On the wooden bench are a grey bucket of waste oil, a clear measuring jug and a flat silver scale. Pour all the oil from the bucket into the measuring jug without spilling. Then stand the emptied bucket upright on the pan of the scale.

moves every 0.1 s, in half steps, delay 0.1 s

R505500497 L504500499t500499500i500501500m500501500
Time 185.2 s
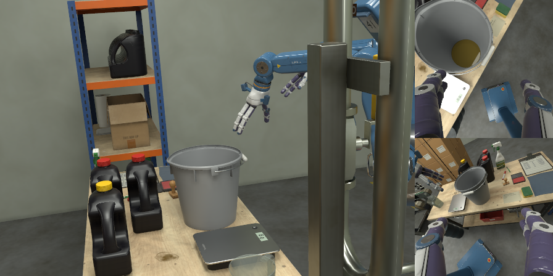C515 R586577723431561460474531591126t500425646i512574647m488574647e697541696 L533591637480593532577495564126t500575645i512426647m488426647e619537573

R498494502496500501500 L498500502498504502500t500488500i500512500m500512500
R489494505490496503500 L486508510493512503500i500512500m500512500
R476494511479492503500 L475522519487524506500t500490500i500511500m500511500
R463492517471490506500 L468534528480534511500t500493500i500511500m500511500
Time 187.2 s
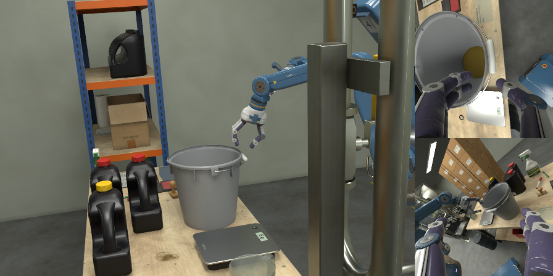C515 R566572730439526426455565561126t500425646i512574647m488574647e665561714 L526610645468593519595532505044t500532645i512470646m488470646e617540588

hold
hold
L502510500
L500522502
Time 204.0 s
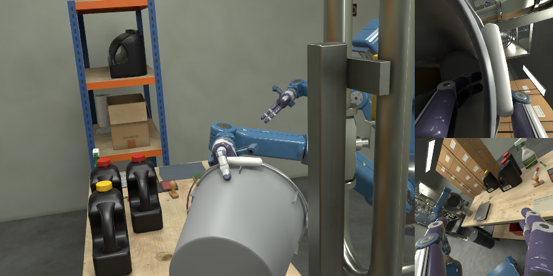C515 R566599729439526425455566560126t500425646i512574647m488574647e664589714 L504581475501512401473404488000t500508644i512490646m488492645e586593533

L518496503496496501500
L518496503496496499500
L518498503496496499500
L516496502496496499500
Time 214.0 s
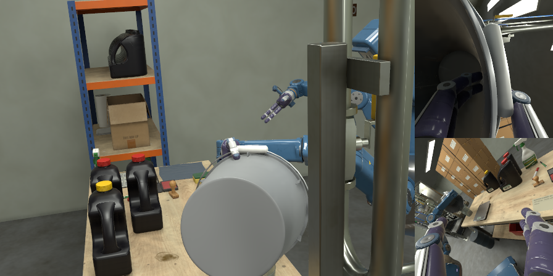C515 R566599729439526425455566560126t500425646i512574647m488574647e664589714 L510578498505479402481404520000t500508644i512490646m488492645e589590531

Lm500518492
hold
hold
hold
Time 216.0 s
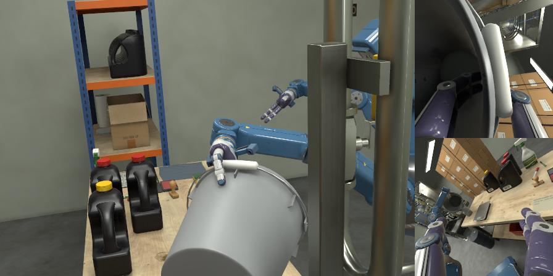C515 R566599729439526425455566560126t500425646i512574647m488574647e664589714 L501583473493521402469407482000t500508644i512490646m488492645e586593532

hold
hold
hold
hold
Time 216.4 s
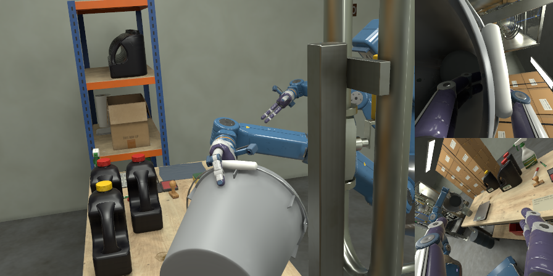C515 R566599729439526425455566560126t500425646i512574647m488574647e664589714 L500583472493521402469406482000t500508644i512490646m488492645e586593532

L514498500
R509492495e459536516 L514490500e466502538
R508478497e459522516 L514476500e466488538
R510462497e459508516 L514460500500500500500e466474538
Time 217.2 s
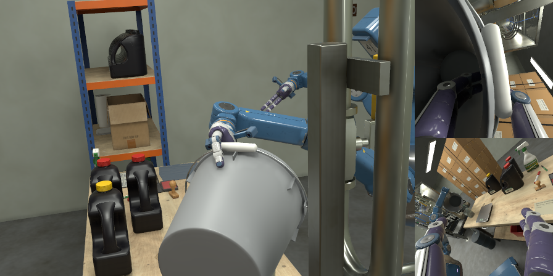C515 R566587729439526425455566560126t500425646i512574647m488574647e664580714 L500571472493521403469407482000t500508644i512490646m488492645e585584533

R509460495e455508516 L514458500e466472538
R509462495e457506516 L516460498e469472536
R511458495e455506516 L516458500e466470538
R511458495e457506516 L516458498e466470538
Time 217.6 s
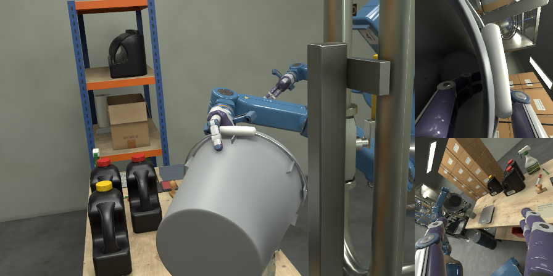C515 R566579729439526425455566560126t500425646i512574647m488574647e664571714 L500562472493521403469407482000t500508644i512490646m488492645e586575534

R511460495e455508518 L514460500e466472538
R509460495e455508518 L514460500e466472538
R509460495e455508518 L514460500e466470538
R511466495e455506518 L516464498e467470536
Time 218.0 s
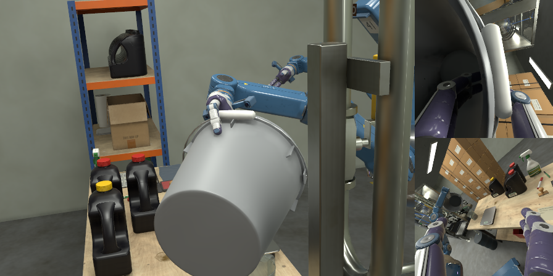C515 R566570729439526425455566560126t500425646i512574647m488574647e664562714 L500553472493521403469407482000t500508644i512490646m488492645e586566533

R511476495e457506518 L516472498e469472530
hold
hold
hold
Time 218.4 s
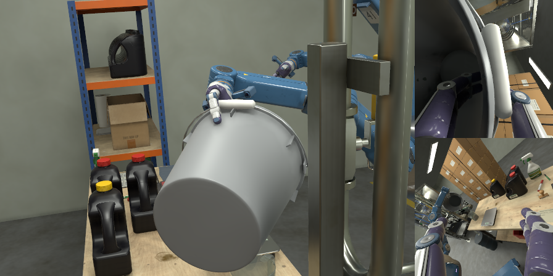C515 R567565729439526425454565560126t500425646i512574647m488574647e665554714 L500549472493522403469407482000t500508644i512490646m488491645e587559532

hold
R509502495
hold
hold
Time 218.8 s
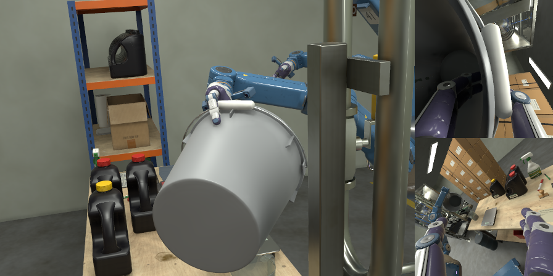C515 R566565730439526425454566560126t500425646i512574647m488574647e664555714 L500549473492521403469407482000t500508644i512490646m488491645e587559532

hold
hold
hold
hold
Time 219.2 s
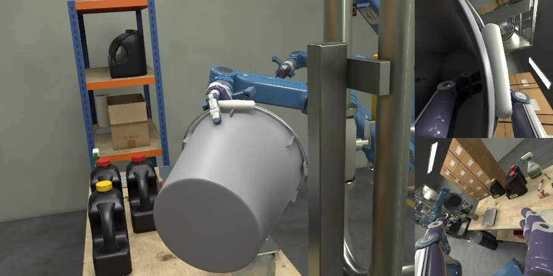C515 R566565729439526425454566560126t500425646i512574647m488574647e664555714 L500549472492521403469407482000t500508644i512490646m488491645e587559532

hold
hold
hold
hold
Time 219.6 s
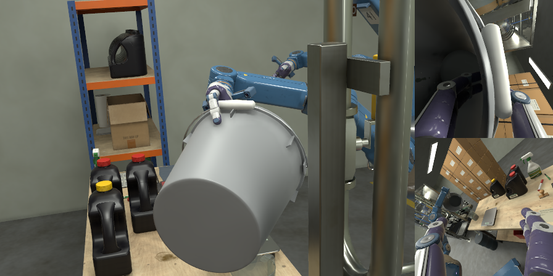C515 R566565729439526425454566560126t500425646i512574647m488574647e664555714 L500549472492521403469407482000t500508644i512490646m488491645e587559532

hold
hold
hold
hold
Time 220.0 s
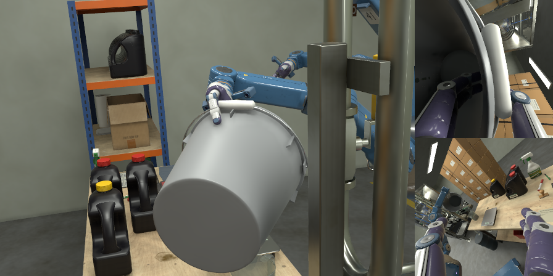C515 R566565729439526425454566560126t500425646i512574647m488574647e664555714 L500549472492521403469407482000t500508644i512490646m488491645e587559532

hold
hold
L516500502
L518502513504498499500
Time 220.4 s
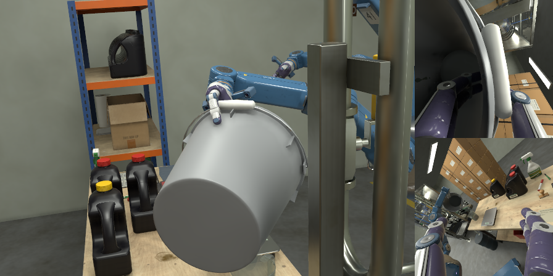C515 R566565729439526425454566560126t500425646i512574647m488574647e664555714 L500549472492521403469407482000t500508644i512490646m488491645e587559532

L520504527510498499500
L523506548516498500500
L527508565522496501500
L531510581528496500500
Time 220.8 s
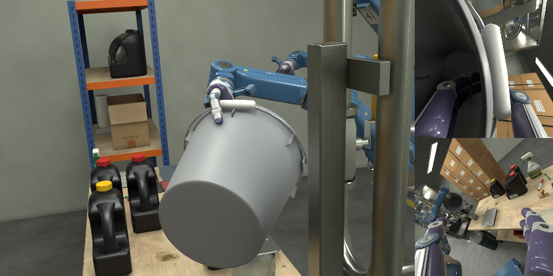C515 R566565729439526425454566560126t500425646i512574647m488574647e664555714 L502550480493530405470408473000t500508644i512490646m488491645e587557534

L533514594534496501500
L534518600538496502500
L534518600538496502500
L532522598538496502500
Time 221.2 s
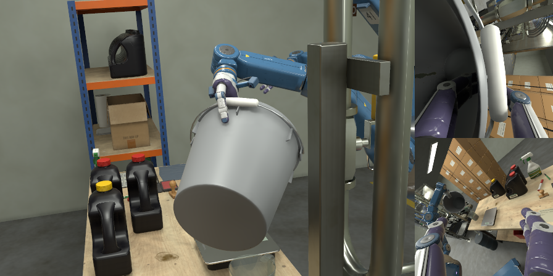C515 R566565729439526425454566560126t500425646i512574647m488574647e664555714 L506554500495552415472417451000t500507644i512490646m488491646e589551541

L530526597540494502500
L527532595540494500500
L524538586540494500500
L521544578541492498500
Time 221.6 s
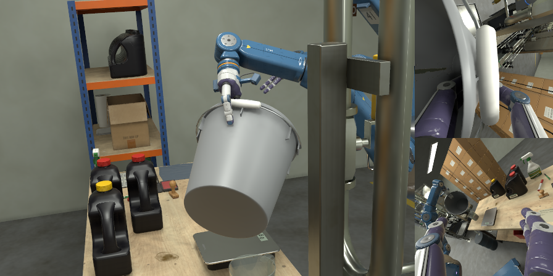C515 R566565729439526425454566560126t500425646i512574647m488574647e664555714 L509560521497573432474433430000t500507644i512490646m488490646e590547549

L519548563541490498500t500473482i500525486m500521490
L517554551539490496500
L514558540539488496500
L514560532539488496500
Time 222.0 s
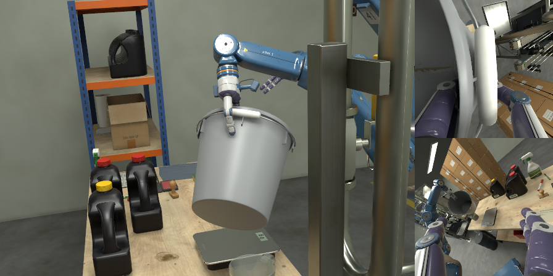C515 R566565730439526425454566560126t500425646i512574647m488574647e664555714 L510571535502589454478455413000t500507644i512490646m488490647e589547551

L512562526539486494500
L511564520537486493500
L510564516538486491500
L511562510538486491500
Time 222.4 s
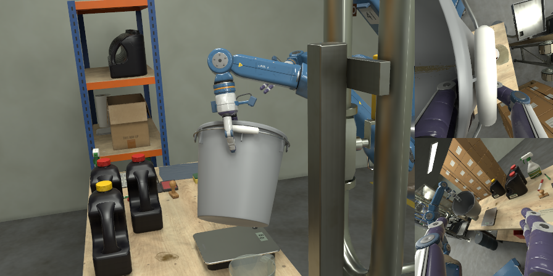C515 R566565730439526425454566560126t500425646i512574647m488574647e664555714 L510584542509597479485480403000t500507644i512490646m488490647e587551546

L511562510540484492500
L511562508537484493500
L513560508537484493500
L513560508538484491500
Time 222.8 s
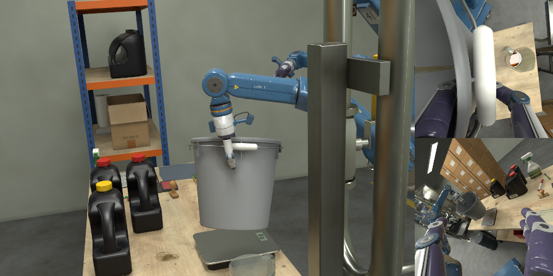C515 R566565730439526425454566560126t500425646i512574647m488574647e664555714 L509598545515599505495506400000t500507644i512490646m488490647e584556539

L511558508538484491500
L511558508535486493500
L511556508531486492500
L513552506527488494500
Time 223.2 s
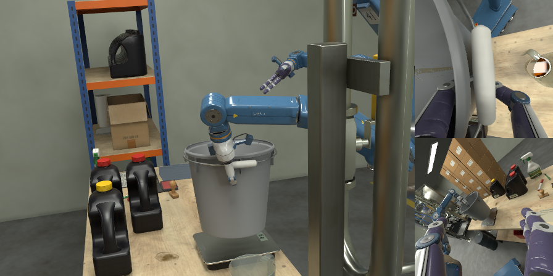C515 R566565729439526425454566560126t500425646i512574647m488574647e664555714 L509611549518594530506530405000t500507644i512490646m488491646e583564530

L514550504523490495500
L514538500514494498500
L514526498508496499500
L516512498
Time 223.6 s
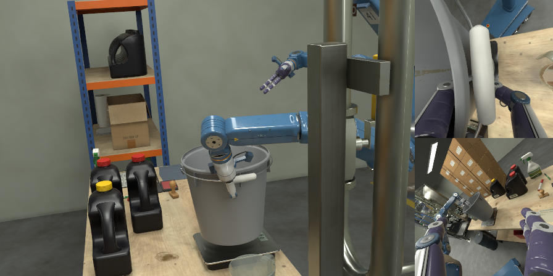C515 R566565729439526425454566560126t500425646i512574647m488574647e664555714 L509621550519589542512540409000t500507644i512490646m488491646e583570524

hold
L515494496
L515494496504500501500
L515494496506500501500
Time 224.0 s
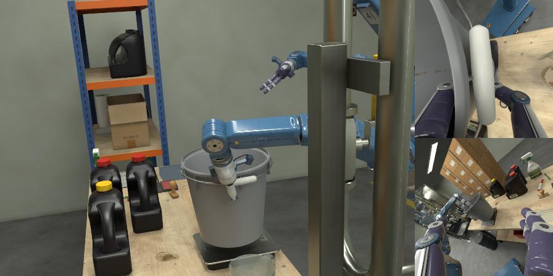C515 R566565730439526425454566560126t500425646i512574647m488574647e664555714 L509622550519589543513541410000t500507644i512490646m488491646e584572522

hold
Li500526485m500521489
L515496496
hold
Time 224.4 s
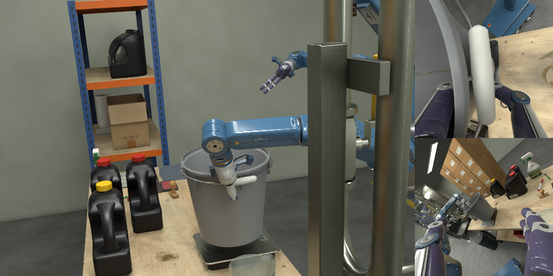C515 R566565729439526425454566560126t500425646i512574647m488574647e664555714 L509622550518588544512542410000t500507644i512490646m488491646e584572522

L515496496504500499500
hold
hold
L515496496504498501500
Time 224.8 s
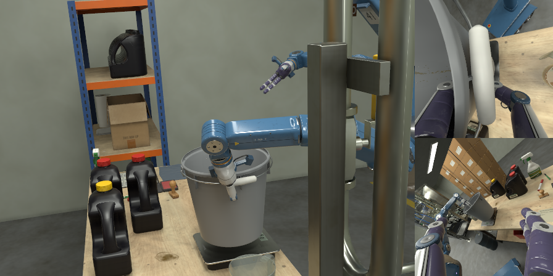C515 R566565730439526425454566560126t500425646i512574647m488574647e664555714 L509622550519588544512542410000t500507644i512490646m488491646e583572522

hold
hold
hold
Lt500473483
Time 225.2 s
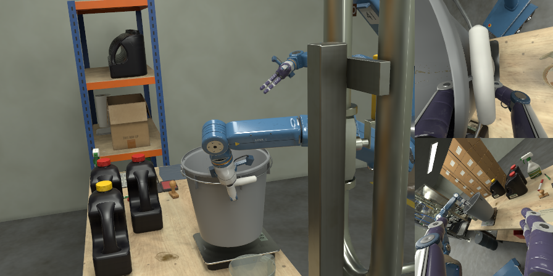C515 R566565729439526425454566560126t500425646i512574647m488574647e664555714 L509622550519588544512542410000t500507644i512490646m488491646e584572522

hold
hold
hold
hold
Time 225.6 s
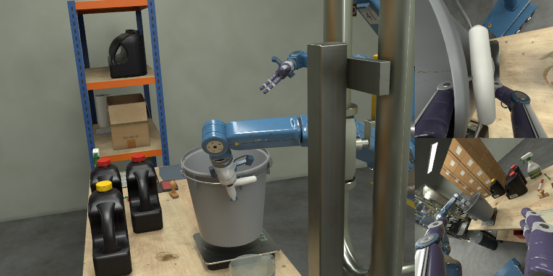C515 R566565730439526425454566560126t500425646i512574647m488574647e664555714 L509622550519588544512542410000t500507644i512490646m488491646e584572522

hold
hold
hold
hold
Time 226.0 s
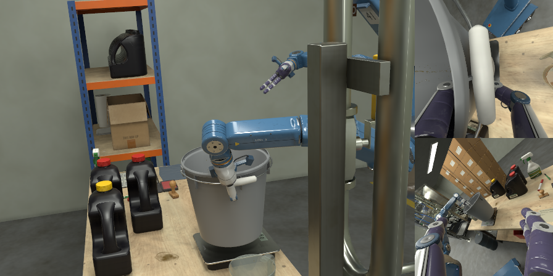C515 R566565730439526425454566560126t500425646i512574647m488574647e664555714 L509622550519588544512542410000t500507644i512490646m488491646e584572522

hold
hold
hold
hold
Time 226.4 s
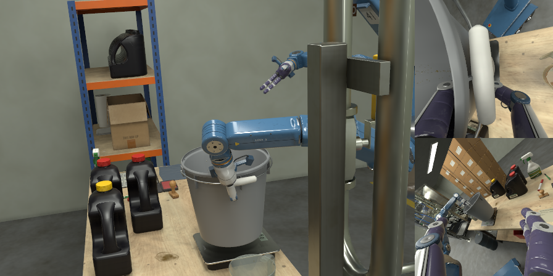C515 R566565730439526425454566560126t500425646i512574647m488574647e664555714 L509622550519588544512542410000t500507644i512490646m488491646e584572522

hold
hold
hold
hold
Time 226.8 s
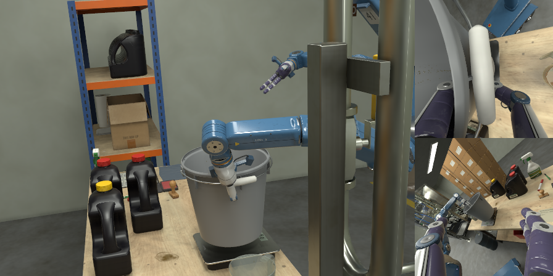C515 R566565730439526425454566560126t500425646i512574647m488574647e664555714 L509622550519588544512542410000t500507644i512490646m488491646e584572522

hold
Lt500474483m500522488
hold
hold
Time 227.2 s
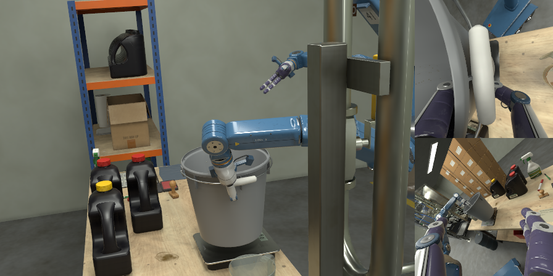C515 R566565730439526425454566560126t500425646i512574647m488574647e664555714 L509622550519588544512542410000t500507644i512490646m488491646e584572522

hold
hold
hold
hold
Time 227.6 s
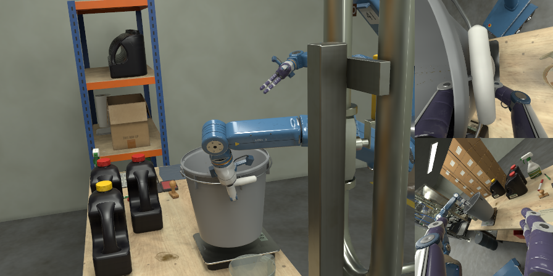C515 R566565730439526425454566560126t500425646i512574647m488574647e664555714 L509622550519588544512542410000t500507644i512490646m488492646e584572522

hold
hold
hold
hold
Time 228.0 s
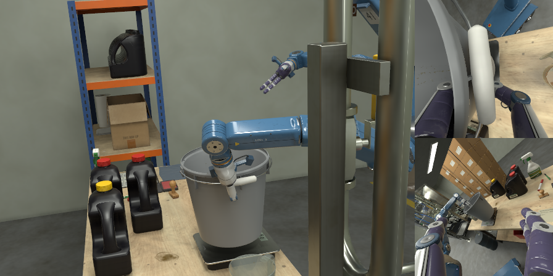C515 R566565730439526425454566560126t500425646i512574647m488574647e664555714 L509622550519588544512543410000t500507644i512490646m488492646e584572522

hold
hold
hold
hold
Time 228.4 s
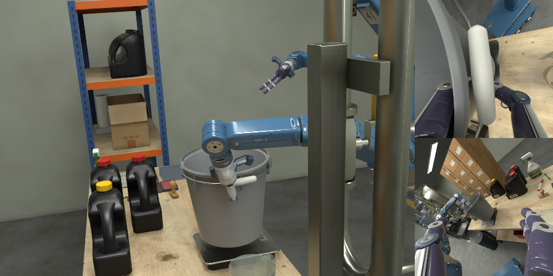C515 R566565730439526425454566560126t500425646i512574647m488574647e664555714 L509622550519588544512543410000t500507644i512490646m488492646e584572522

hold
hold
hold
hold
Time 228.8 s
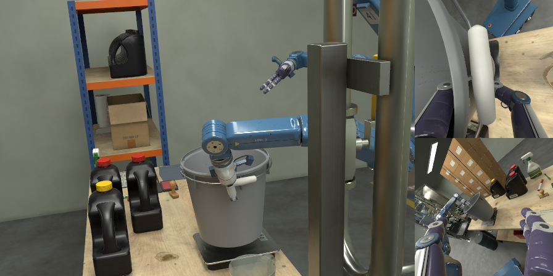C515 R566565730439526425454566560126t500425646i512574647m488574647e664555714 L509622550519588544512543410000t500507644i512490646m488492646e584572522

hold
hold
hold
hold
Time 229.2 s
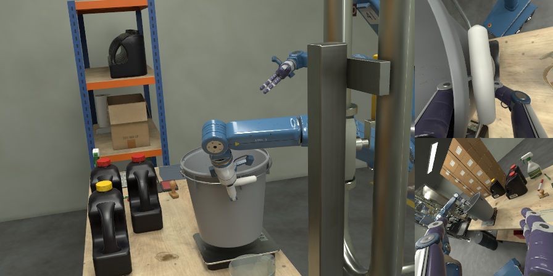C515 R566565730439526425454566560126t500425646i512574647m488574647e664555714 L509622550519588544512543410000t500507644i512490646m488492646e584572522

L515500494502498500500
L517506494498496500500
L519512493496494501500
L521516493496494501500
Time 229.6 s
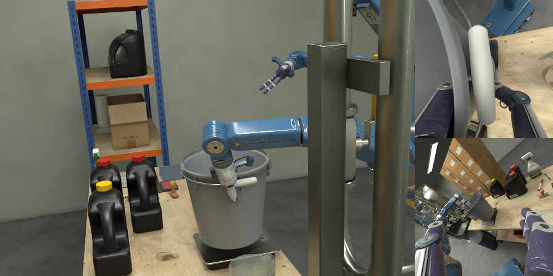C515 R566565730439526425454566560126t500425646i512574647m488574647e664555714 L509624550518589542513540410000t500507644i512490646m488492646e584572521

L521518493496494501500
L519518493498494502500
L517514494
L517510496498498500500t500480489i500520490m500517491
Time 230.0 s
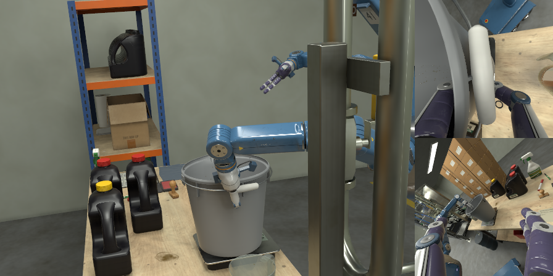C515 R566565729439526425454566560126t500425646i512574647m488574647e664555714 L510629550515591539516537408000t500507644i512490646m488492646e586574517

L515504494t500493497i500507497m500506497
Lt500501500i500499500m500499500
L515498494t500503500i500497500m500497500
Lt500505500i500495500m500496500
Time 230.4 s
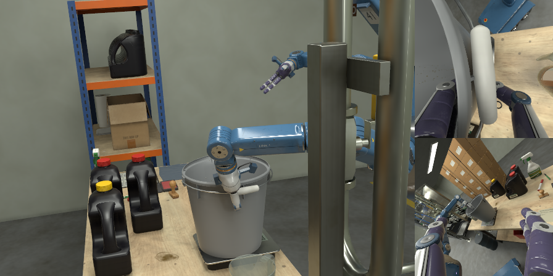C515 R567565730439526425454566560126t500425646i512574647m488574647e664555714 L510630550515591538516535408003t500509645i512488646m488490647e587575517

Lt500516501i500485500m500485500
Lt500516501i500487500
Lt500510500i500493500m500491500
hold
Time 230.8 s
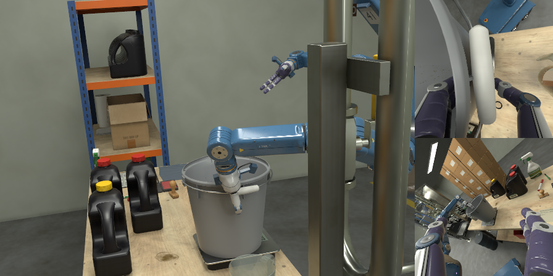C515 R566565730439526425454566560126t500425646i512574647m488574647e664555714 L510630550515591538516536408030t500524645i512476646m488477647e587575516

hold
hold
hold
hold
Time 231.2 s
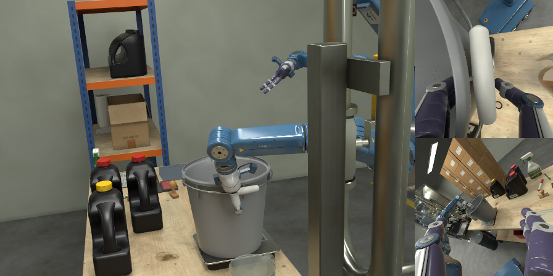C515 R566565730439526425454566560126t500425646i512574647m488574647e664555714 L510630550515591538516536408032t500525645i512476646m488476647e587575516

hold
L513498494
hold
hold
